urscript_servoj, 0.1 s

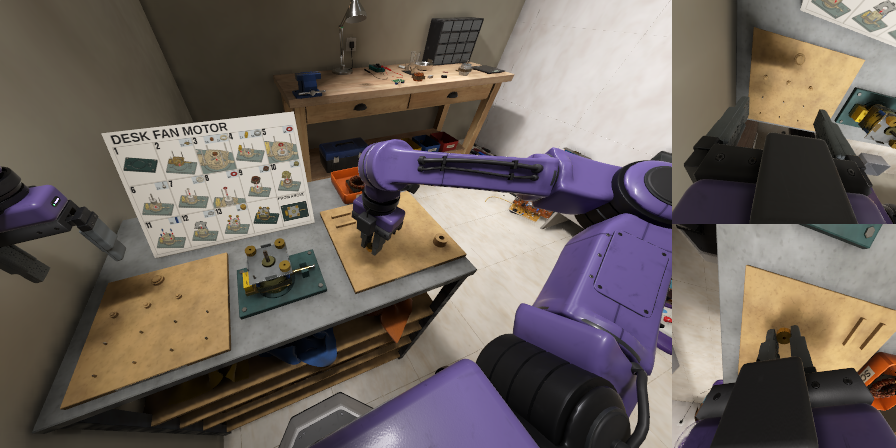R joints 139 64 56 126 -34 -107 -23, 394 -237 69, 0 0 -100, 92 38 0, 20. L joints 170 13 6 97 12 -89 34, 478 269 178, 0 0 -100, 0 -100 0, 94. Torso joints 610. Base. Head -23 46. Camera 125 -32 477, 64 -27 -72, -39 -92 0
servoj([2.4277, 1.1161, 0.9780, 2.1965, -0.5881, -1.8622, -0.4080]) # right
rq_move(200) # right
servoj([2.9591, 0.2224, 0.1088, 1.6895, 0.2071, -1.5454, 0.5904]) # left
rq_move(0) # left
set_torso([0.610])
set_base([0.000, 0.000, 0.0000])
set_head([-0.4010, 0.8014])

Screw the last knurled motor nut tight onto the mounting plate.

servoj([2.4608, 1.0604, 1.1166, 2.0998, -0.3648, -2.0481, -0.7466]) # right
rq_move(255) # right
set_base([0.000, 0.000, -0.0001])
